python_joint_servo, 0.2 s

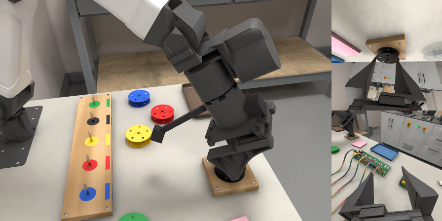R joints -63 -8 150 47 21 63, 281 -351 118, 81 48 -35, 58 -77 29, 75. L joints 25 25 98 24 88 -2, 481 102 36, 48 -26 -84, 47 88 -1, 52. Camera 323 -210 413, 10 78 -61, 99 -16 -3
right.servo_j([-1.095, -0.145, 2.616, 0.825, 0.363, 1.095])
right.gripper.move(0.075)
left.servo_j([0.429, 0.428, 1.708, 0.427, 1.530, -0.042])
left.gripper.move(0.052)

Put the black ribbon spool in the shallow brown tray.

left.gripper.move(0.049)
